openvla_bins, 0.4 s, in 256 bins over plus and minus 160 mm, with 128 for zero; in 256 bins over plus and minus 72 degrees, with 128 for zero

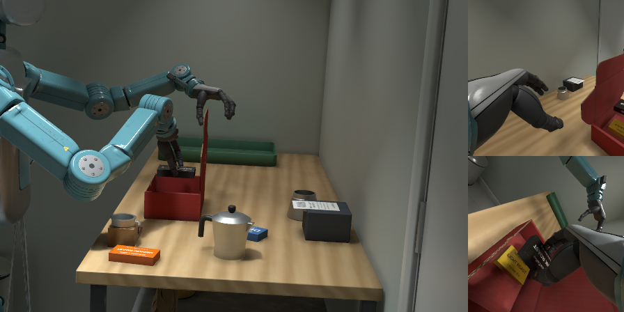R -158 32 2003, 27 92 30, -1 -31 95, 52, tips 15 13 125, 22 80 125, 4 80 126. L -59 -116 2228, 8 86 -50, -92 25 29, 70, tips 15 -4 124, 21 -90 125, 4 -89 125. Base. Camera 548, 6 -98 -19

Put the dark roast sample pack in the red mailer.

129 129 130 128 128 128 99 128 128 128 128 128 128 128 128 128 128 128 128 128 128 128 187 128 128 128 128 128 128 128 128 128 128 128 128
